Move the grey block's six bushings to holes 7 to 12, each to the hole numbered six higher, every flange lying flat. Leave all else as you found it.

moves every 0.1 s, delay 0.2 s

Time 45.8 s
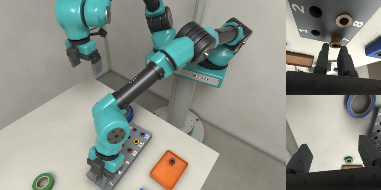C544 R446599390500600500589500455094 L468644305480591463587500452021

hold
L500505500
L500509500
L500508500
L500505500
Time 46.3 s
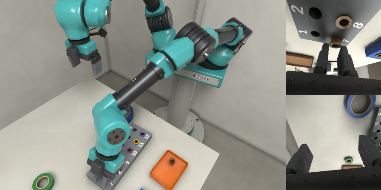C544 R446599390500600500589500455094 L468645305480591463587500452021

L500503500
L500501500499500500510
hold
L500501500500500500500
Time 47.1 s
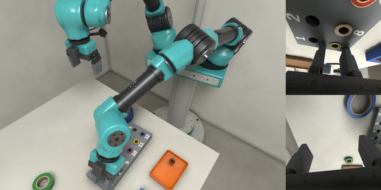C544 R446599390500600500589500455094 L468648305480591463588500452031

L500495500
L500490500500500500540
L500485501502500499540
L502481504504500498540
L507471511507500496540
L512462520510500494540
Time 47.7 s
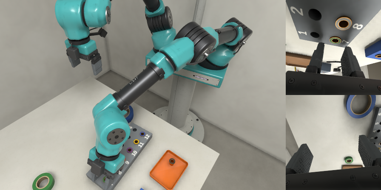C544 R446599390500600500589500455094 L468643305480592465588500452046

L516461528511500494535
L519466534512500493500
L522471537512500493500
L522474540512500493500
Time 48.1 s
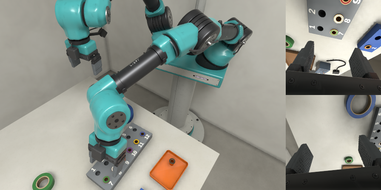C544 R446599390500600500589500455094 L473629313487596476587500452077

L522478538511500494500
L520482535510500494500
L514489524507500495500
L508493515504500497500
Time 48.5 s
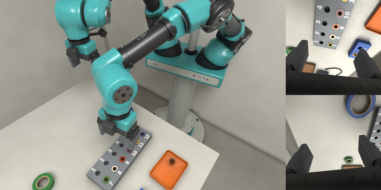C544 R446599390500600500589500455094 L483617332496600494587500452094

L505497507
hold
hold
hold
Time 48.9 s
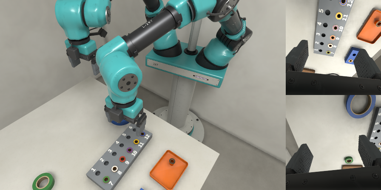C544 R446599390500600500589500455094 L486614337500600499587500452094

hold
hold
hold
hold
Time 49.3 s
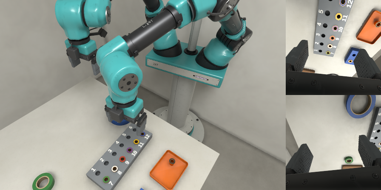C544 R446599390500600500589500455094 L486614337500600500587500452094

hold
hold
hold
hold
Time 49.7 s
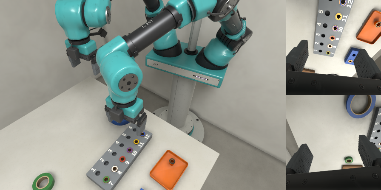C544 R446599390500600500589500455094 L486614337500600500587500452094

done
